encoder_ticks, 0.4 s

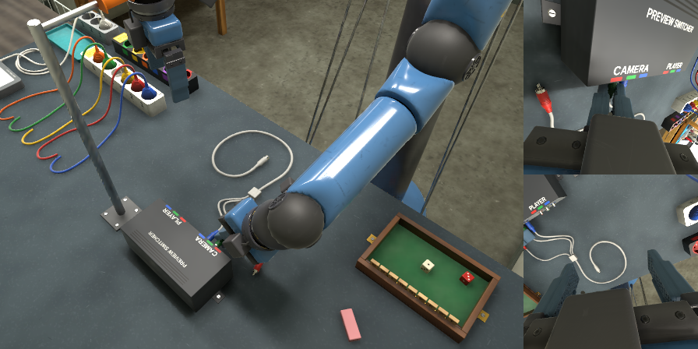R joints -22 22 93 0 -115 22, 523 -36 239, 0 0 -100, 0 -100 0, 94. L joints 14 14 62 39 -73 -6, 542 190 45, 23 -56 -80, 23 -76 60, 9. Torso joints 818. Camera 684 557 693, -32 -55 -77, -86 51 0
1797,2302,3106,2048,738,2299,94,2202,2202,2755,2487,1217,1978,9,818

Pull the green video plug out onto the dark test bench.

1797,2304,3102,2048,740,2299,94,2201,2179,2784,2489,1205,1981,0,818
